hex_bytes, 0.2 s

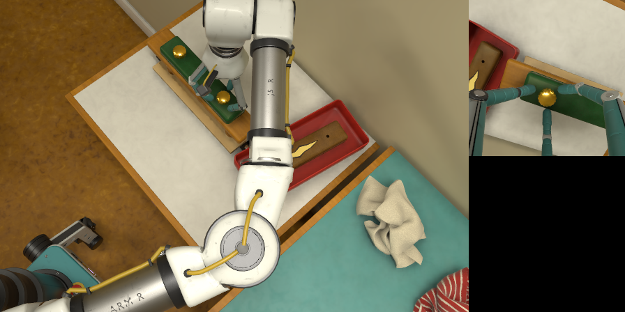R 7 880 437, -1 100 0, -53 -1 85, 42, tips 0 -28 199, 23 14 199, -24 14 199. Camera 1018, 3 94 33, 100 -3 0

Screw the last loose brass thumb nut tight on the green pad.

7FC7FC8058167E9263C10800800800800800800800800800
